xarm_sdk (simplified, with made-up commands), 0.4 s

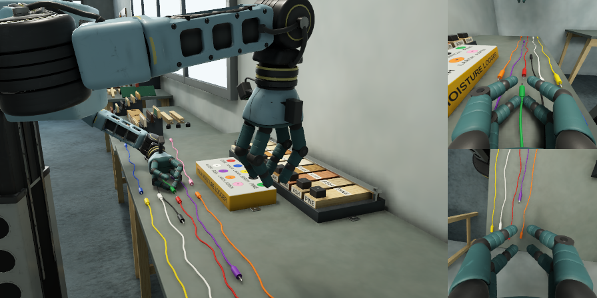R 442 -362 227, -4 8 -100, 91 42 0, 14, tips 19 -15 131, 19 15 131, -19 15 131, -19 -15 131. L 261 156 30, 31 -91 -26, -95 -32 0, 13, tips 19 15 131, 19 -15 131, -19 -9 130, -19 9 130. Base. Camera 323 -903 419, 9 96 -27, 100 -10 -2
right.set_servo_cartesian([442.5, -361.8, 227.4, -179.9, -5.2, 114.9])
right.set_gripper_position(104)
right.move_thumb(18.6, -15.2, 130.9)
right.move_index(18.6, 14.7, 131.2)
right.move_middle(-18.6, 15.0, 130.9)
right.move_ring(-18.6, -15.0, 130.9)
left.set_servo_cartesian([261.3, 155.6, 30.1, 179.4, -74.7, -70.9])
left.set_gripper_position(101)
left.move_thumb(18.6, 14.8, 131.5)
left.move_index(18.6, -14.7, 131.0)
left.move_middle(-18.6, -9.2, 130.3)
left.move_ring(-18.6, 8.6, 130.2)
base.move(0.0, 0.0, 0.0)

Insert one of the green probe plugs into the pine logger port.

right.set_servo_cartesian([442.1, -361.9, 227.6, -179.9, -5.2, 114.9])
right.set_gripper_position(107)
right.move_thumb(18.6, -14.9, 131.6)
right.move_index(18.6, 15.0, 131.3)
right.move_middle(-18.6, 15.5, 131.2)
right.move_ring(-18.6, -15.5, 131.2)
left.set_servo_cartesian([281.8, 152.6, 94.7, 179.6, -67.5, -73.7])
left.set_gripper_position(103)
left.move_thumb(18.6, 15.0, 131.5)
left.move_index(18.6, -15.4, 131.3)
left.move_middle(-21.6, 0.9, 126.1)
left.move_ring(-19.6, -1.3, 126.4)
base.move(-0.2, 0.1, 0.0)
